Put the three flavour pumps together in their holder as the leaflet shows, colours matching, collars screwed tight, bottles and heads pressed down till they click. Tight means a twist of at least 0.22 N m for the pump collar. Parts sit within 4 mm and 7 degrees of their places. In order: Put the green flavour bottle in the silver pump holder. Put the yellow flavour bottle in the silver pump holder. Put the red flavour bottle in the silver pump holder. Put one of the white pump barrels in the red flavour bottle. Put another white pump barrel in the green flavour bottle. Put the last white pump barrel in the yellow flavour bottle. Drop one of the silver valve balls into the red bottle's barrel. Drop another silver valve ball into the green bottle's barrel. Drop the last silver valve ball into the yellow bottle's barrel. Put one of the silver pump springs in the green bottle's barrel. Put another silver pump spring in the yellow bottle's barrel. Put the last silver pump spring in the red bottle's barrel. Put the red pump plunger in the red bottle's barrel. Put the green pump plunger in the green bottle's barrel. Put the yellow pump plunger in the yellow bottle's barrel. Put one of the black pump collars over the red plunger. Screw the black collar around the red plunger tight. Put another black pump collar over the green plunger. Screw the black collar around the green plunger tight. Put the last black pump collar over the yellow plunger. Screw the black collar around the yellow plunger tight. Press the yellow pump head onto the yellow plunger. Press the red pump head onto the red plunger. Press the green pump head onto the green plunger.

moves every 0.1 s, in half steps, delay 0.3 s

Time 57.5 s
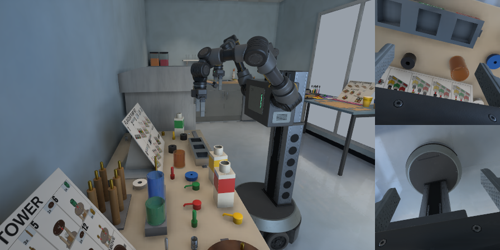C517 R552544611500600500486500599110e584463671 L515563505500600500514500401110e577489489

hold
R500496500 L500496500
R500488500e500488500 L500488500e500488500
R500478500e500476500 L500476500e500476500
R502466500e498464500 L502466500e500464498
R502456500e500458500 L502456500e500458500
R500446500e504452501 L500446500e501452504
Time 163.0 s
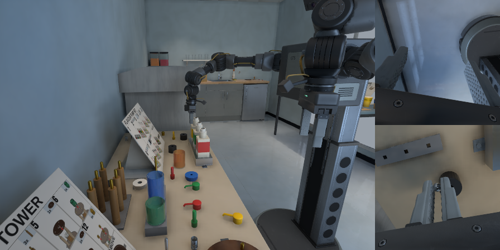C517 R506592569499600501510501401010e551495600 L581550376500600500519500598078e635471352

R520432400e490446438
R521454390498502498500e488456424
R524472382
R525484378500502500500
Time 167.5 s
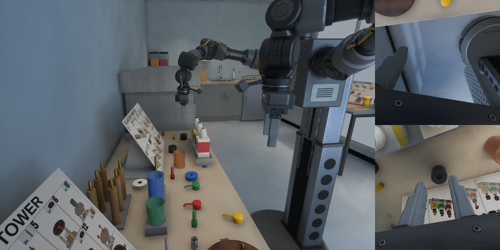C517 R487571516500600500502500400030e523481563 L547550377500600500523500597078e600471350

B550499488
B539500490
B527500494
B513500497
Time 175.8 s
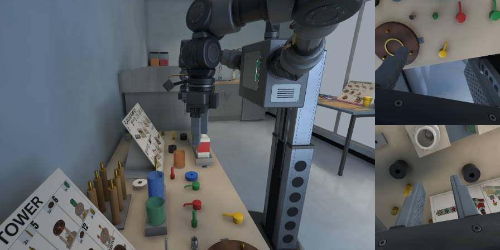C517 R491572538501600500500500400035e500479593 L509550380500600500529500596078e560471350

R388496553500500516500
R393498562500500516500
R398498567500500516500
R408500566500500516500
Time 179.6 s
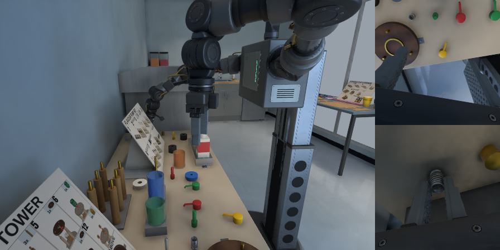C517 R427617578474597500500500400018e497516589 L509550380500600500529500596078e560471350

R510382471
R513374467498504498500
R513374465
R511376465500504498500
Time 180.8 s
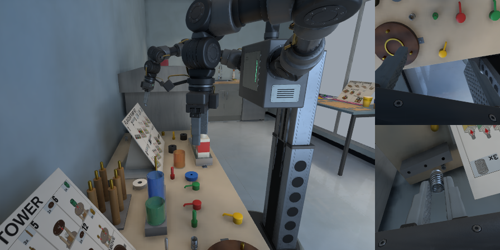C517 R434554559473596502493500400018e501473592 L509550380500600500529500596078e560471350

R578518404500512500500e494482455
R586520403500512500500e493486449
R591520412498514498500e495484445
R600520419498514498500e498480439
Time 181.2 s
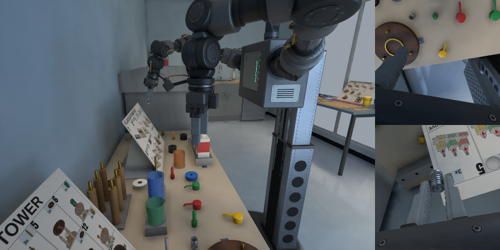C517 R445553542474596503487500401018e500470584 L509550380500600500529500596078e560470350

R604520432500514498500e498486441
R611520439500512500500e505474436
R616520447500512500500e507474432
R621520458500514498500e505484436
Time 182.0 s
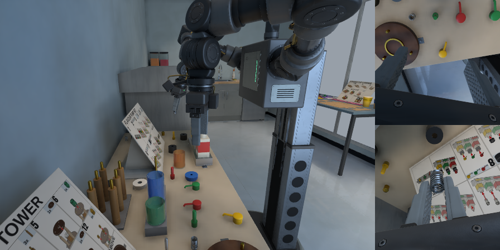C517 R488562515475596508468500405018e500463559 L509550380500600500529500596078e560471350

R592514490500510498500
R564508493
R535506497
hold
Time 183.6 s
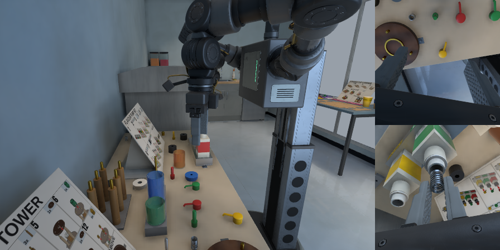C517 R515570512477597511459500409018e503464541 L509550380500600500529500596078e560471350

hold
R500502500
R500506500
R500512500
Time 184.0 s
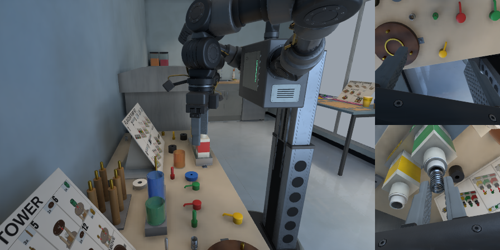C517 R515571512476597511459500409018e503465541 L509550380500600500529500596078e560471350

hold
hold
hold
R502500502
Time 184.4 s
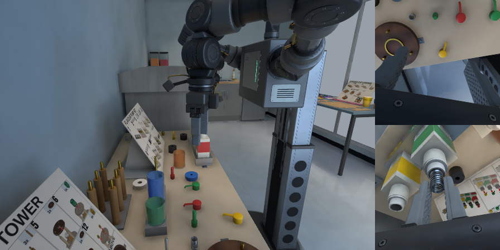C517 R515573512477597511459500409018e502466540 L509550380500600500529500596078e560471350

R502502502
R500508500
R500514500
R500516500
R500512500500500500512
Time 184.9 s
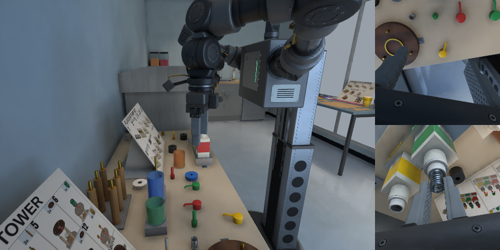C517 R515573512476597511459500409018e502467540 L509550380500600500529500596078e560471350

R500508500
hold
hold
R500496500
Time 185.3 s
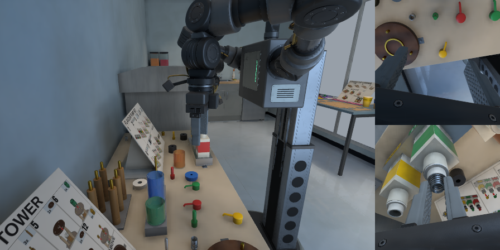C517 R515576512477597511459500409026e501470540 L509550380500600500529500596078e560471350

R500486500
R500476500500500500506
R502474502
R502476502
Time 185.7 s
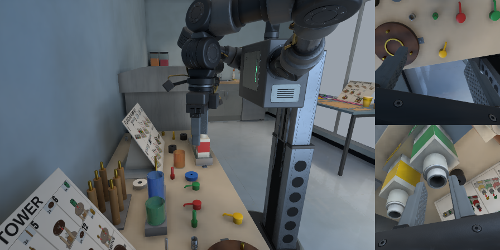C517 R515576512477597511459500409030e501469540 L509550380500600500529500596078e560471350

R500486500
hold
hold
hold
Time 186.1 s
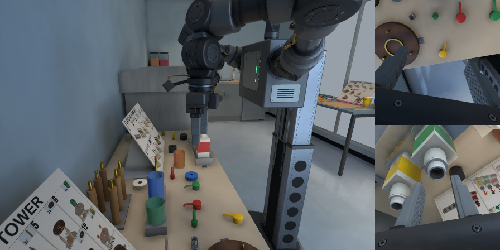C517 R515570512476597511459500409036e502465541 L509550380500600500529500596078e560471350

hold
hold
B504500502
B516500508
B532500516
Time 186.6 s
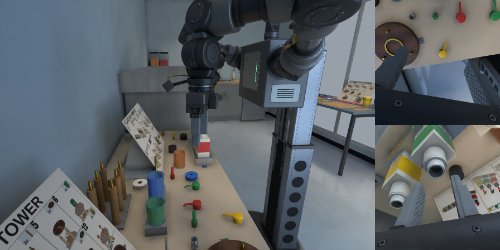C517 R515570512477597511459500409036e502465541 L509550380500600500529500596078e560471350

B546501523
B552501526
L492504497 B552501525
L502500498 B543501521
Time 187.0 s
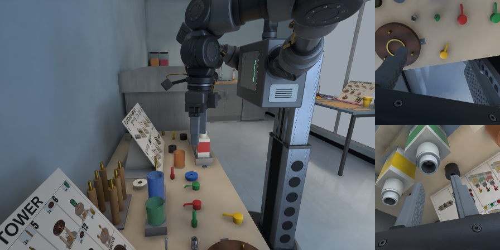C517 R507570509476596510461500408036e489465536 L505550377499600500526500597078e555471348

B529501516
L512494504
hold
hold
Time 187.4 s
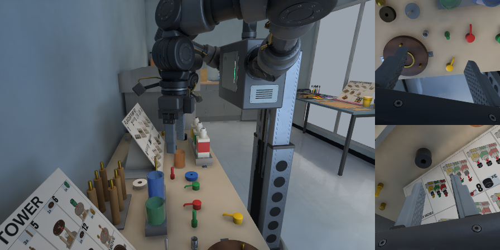C517 R484571500476597509468501405036e469465528 L492551367501600500519500598078e547471343

hold
hold
hold
hold
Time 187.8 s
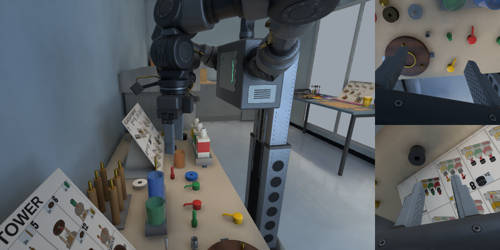C517 R485570500475597508468500405036e469465527 L493550367500600500519500598078e547471343

hold
hold
hold
R496500501500502500500
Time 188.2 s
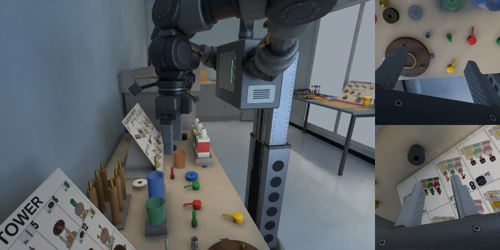C517 R484571499476597508468500405036e469465527 L492550367500600500519500598078e546471343

R487494508500510498500
R473486521499524496500
R455478536497542495500
R439472550495554493500
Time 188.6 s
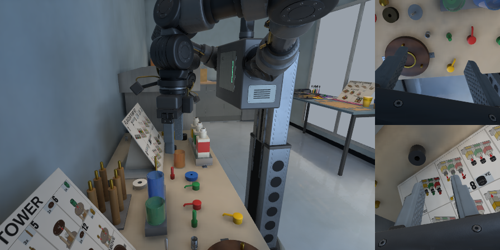C517 R484570500476597509467500406036e469464529 L492550367500600500519500598078e546471343

R428466555493562491500
R424464556493566493500
R426466554493564493500
R428466555493564495500e504488587
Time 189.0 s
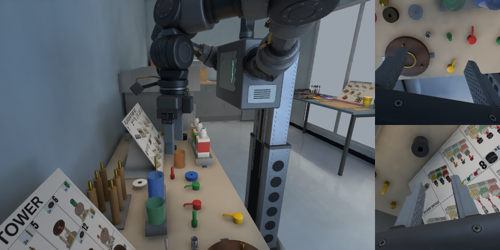C517 R474565508483598513440500420036e465462547 L492550367500600500519500598078e547471343

R428464557493564495500e509490580
R428466557492564497500e510494572
R426468556490566499500
R424472556490566501500
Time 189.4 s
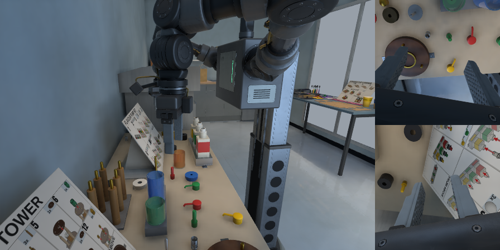C517 R458558519494599512410500456036e466460566 L492550367500600500519500598078e546471343

R424480556490566501500
R426490556490566501500
R426496556492566503500
R424498556491566505500e502518533
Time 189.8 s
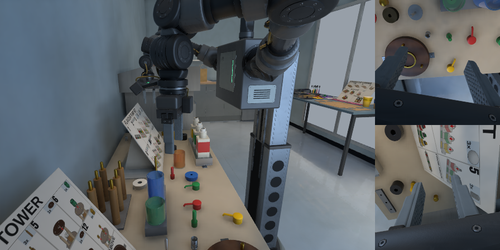C517 R443552530500600506400500502036e467461579 L492550367500600500519500598078e547471343

R424500556491566505500e500516526
R426504556491566507500
R428522555493564507500
R432544551495560507500
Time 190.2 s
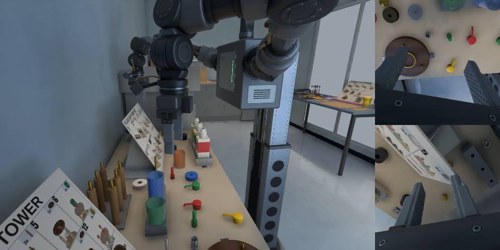C517 R427551542500600499412501547036e468465586 L492550367500600500519500598078e547471343

R442574542497550508500
R451598536497542508500
R462614527497534506500
R466620524499530506500e483580494
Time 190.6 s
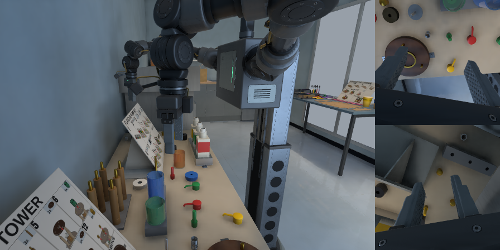C517 R413557553495600495441501581036e465474590 L492550367500600500519500598078e546471343

R471622520499524506500e486578488
R475622517499522506500e488580484
R478618515499520506500
R480604511499516504500
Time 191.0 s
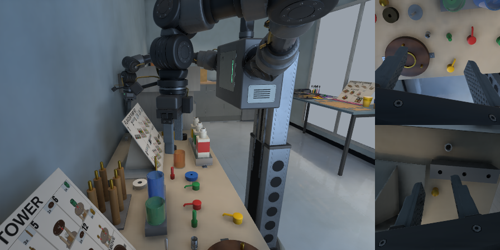C517 R404580559491599496463500593036e462491588 L492550367500600500519500598078e547471343

R486580510499512504500
R492548503499506504500
R496522499500502502500
hold
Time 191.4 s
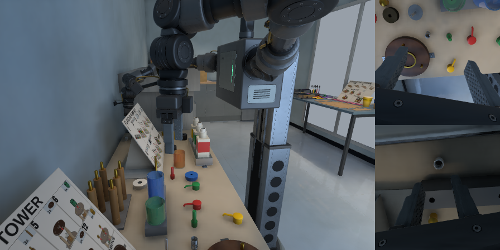C517 R400603562488599497476500597036e460506584 L492550367500600500519500598078e547471343

hold
R500500500
R498502500
R496510497
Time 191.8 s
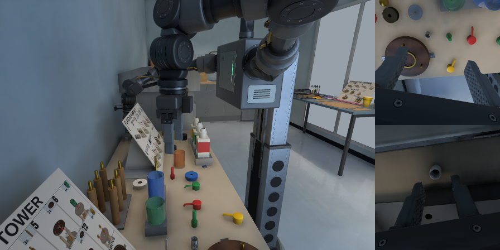C517 R399607563487599497478500598036e460509583 L492550367500600500519500598078e546471343

R497522495
R495536495
R493544495
R494538497
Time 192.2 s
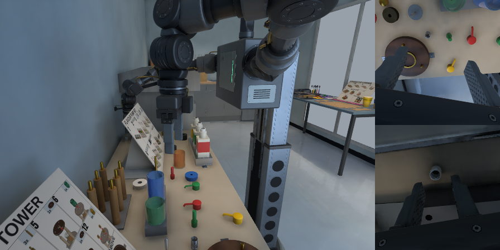C517 R399609562487599497478500597036e460511581 L492550367500600500519500598078e546471343

R496526497
R498512500
hold
hold
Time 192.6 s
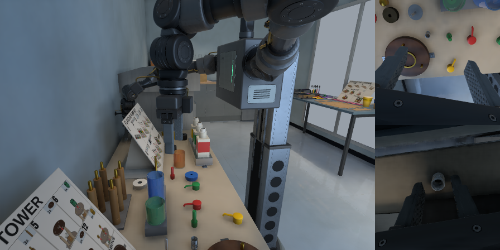C517 R398616562487599497478500597036e460517577 L492550367500600500519500598078e546471343

R502500500500502502477
hold
R500500502500500500500
hold
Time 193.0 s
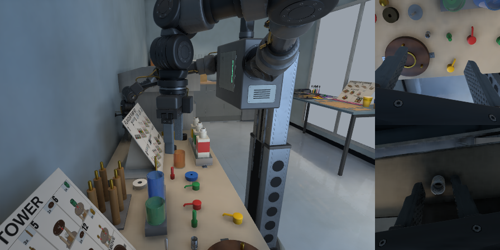C517 R397617561487599497478500597036e460518577 L492550367500600500519500598078e546471343

R500496500
R500476498500500500494
R500448500
R500410500e498426530
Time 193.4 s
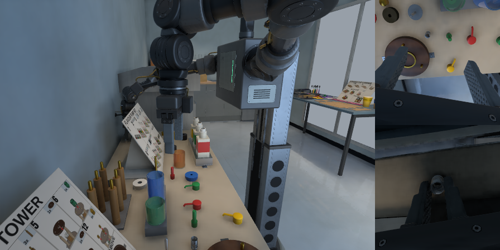C517 R397617562486599497478500598018e460517577 L492550367500600500519500598078e546471343

R502384500
R506366497
R513366494500498498500
R526370483500494498500
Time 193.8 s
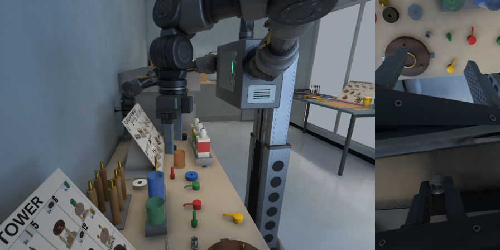C517 R397604561486599497478500598018e460504583 L492550367500600500519500598078e546471343

R540376471500490498500e520412529
R554382461500488498500e523414523
R562388458500488498500e524422519
R567394453500486498500e524430515
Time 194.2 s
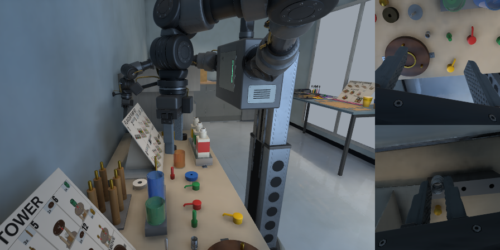C517 R401577559486599496475500597018e463487590 L492550367500600500519500598078e546471343

R572400449500484498500e527424508
R583426441500482498500e526430502
R596456432500480498500e519450497
R605494426500476498500e507478495
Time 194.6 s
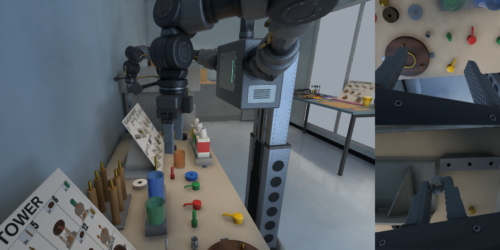C517 R414555550486599495466500594018e468471594 L492550367500600500519500598078e546471343

R605522426498476498500e496500487
R599548429498478498500e483516475
R592566434498480498500e475528464
R585572439500482498500
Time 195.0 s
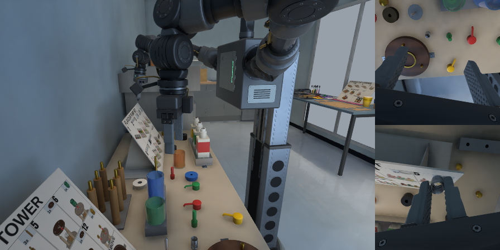C517 R433548536487599494453499588018e470464592 L492550367500600500519500598078e546471343

R576566446500484498500
R558548460498488498500
R536530475498492500500
R517514490
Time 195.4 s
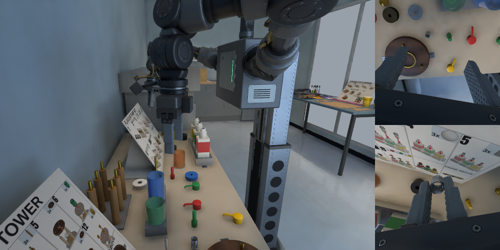C517 R451561523488599492441499581018e465470584 L492550367500600500519500598078e546470343

R506506499500498500500
hold
hold
B499500500
